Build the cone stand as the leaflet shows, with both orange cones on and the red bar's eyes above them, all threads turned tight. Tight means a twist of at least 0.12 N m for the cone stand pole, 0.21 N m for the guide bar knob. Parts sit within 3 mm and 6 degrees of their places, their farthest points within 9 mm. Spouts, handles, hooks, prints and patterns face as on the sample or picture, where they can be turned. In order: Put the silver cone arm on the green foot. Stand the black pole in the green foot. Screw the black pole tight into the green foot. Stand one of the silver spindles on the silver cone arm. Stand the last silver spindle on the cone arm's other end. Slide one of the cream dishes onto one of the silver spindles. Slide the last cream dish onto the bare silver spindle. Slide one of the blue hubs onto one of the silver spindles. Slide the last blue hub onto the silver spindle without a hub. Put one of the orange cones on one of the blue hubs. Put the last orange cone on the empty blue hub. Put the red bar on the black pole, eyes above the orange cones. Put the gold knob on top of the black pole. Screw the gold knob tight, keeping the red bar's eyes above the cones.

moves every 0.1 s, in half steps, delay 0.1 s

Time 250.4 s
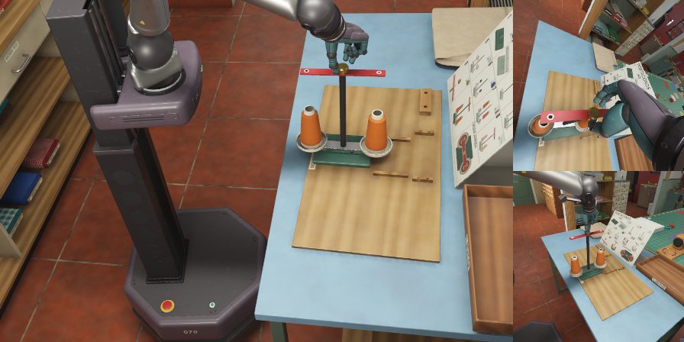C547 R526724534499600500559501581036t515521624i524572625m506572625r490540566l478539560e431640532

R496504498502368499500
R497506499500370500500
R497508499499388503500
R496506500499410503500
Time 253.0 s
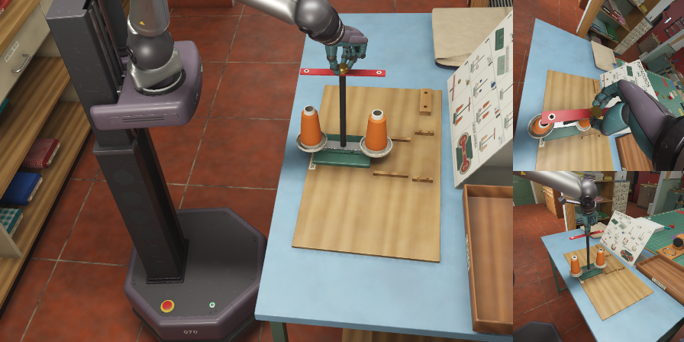C547 R525726534500600500575501566021t514528624i524564625m506564625r490540561l479540555e429639534

R497498499501604497500
R497498499499594498500m500493498r500501497l500501498
R497498499499584498500
R498498501499578498500
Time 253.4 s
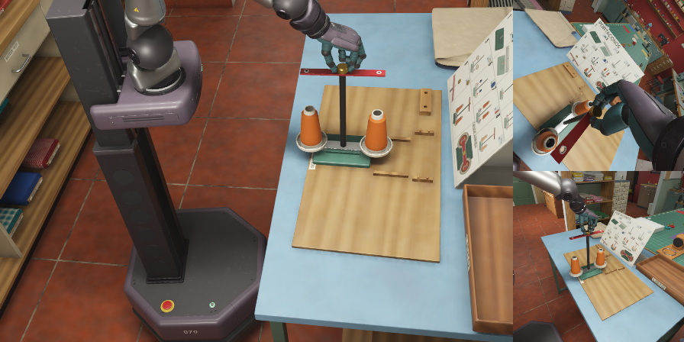C547 R525726534499600500600501508021t515529624i524564625m506564625r490540558l479540553e423633549

R498498501501572497500t502513497i499493498r499501499l500501498
R498498501502572499500
R497498499500576500500
R497498499500578500500m500492497r500502499
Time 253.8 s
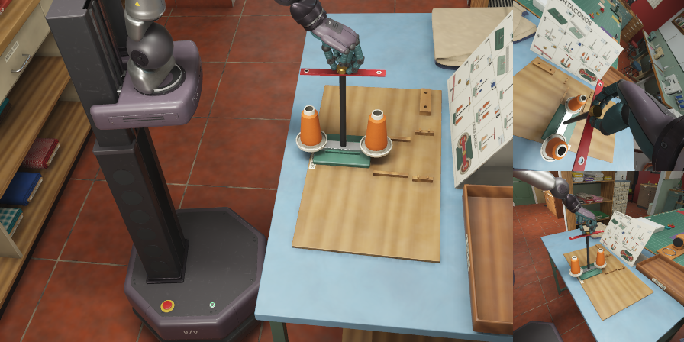C547 R525726534500600500594500465021t515529624i524564625m506565625r490542557l478542551e422632557

R497498499497584499500
R497498499497598499500
R499498498497614499500
R499498498499626498500
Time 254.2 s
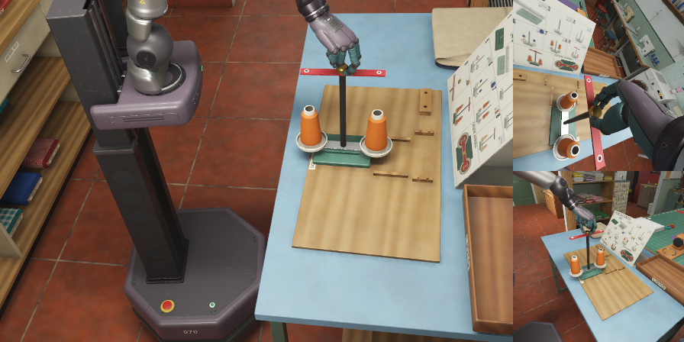C547 R525726534500600501567500426021t515529624i524565625m506565625r490543556l478542550e427633562

R497498499499632498500
R497498499500632500500
R497498499500632500500e609548517
R496498500501632502500
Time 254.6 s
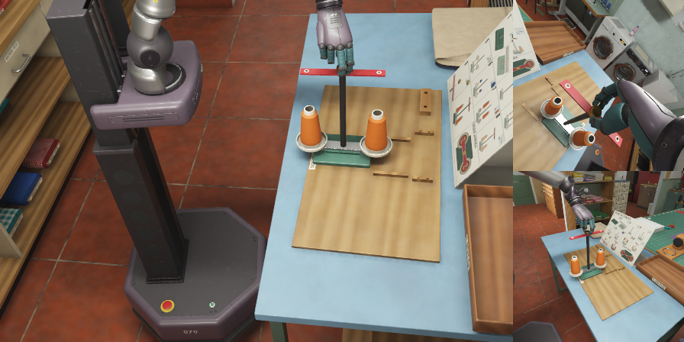C547 R526726534501600500500500400021t515529624i524564625m506564625r490543556l478542550e441638566

R496498500501628502500
R496498500501610502500
R496498500501584502500
R496496500501552502500
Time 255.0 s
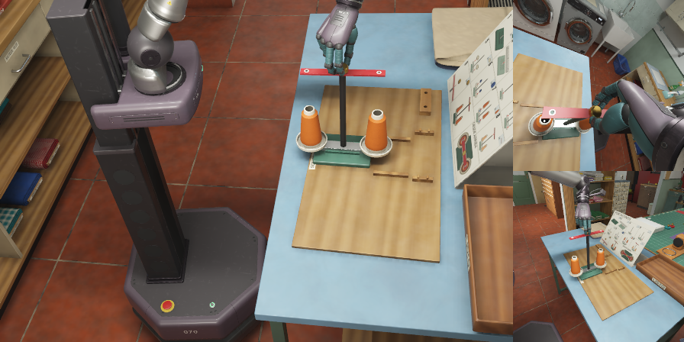C547 R526726534501600499434500425021t515529624i524564625m506564625r490543556l478542550e458646568

hold
hold
hold
hold
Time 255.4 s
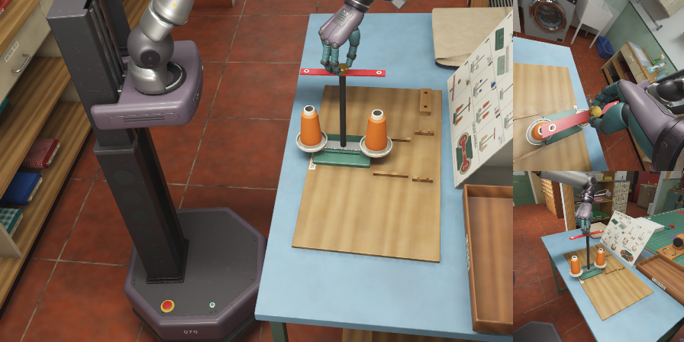C547 R525726534500600499418500442021t516528624i524564625m506564625r490543556l478542550e463650567

R497496499502480499500t501510497i499495499m500495498
R497494499502456499500t500503499i500498499m500498499
R496490498502422499500t500499500i500501500m500501500
R496488498500396500500t499497500i500503500m500503500
